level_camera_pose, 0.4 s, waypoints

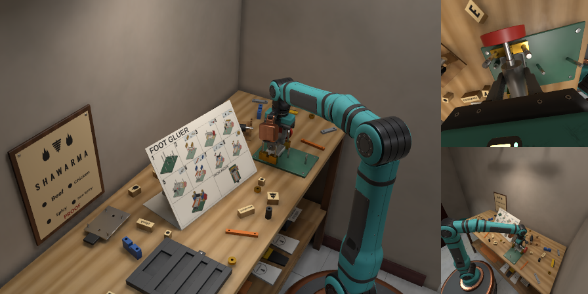R 249 1037 1510, 0 100 -1, 86 0 -51, 39. Base. Camera 1110, 1 58 81, 100 -2 0
R562759628500600499586500449039 B500500500

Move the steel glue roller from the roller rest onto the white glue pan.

R562760628500600499586500449028
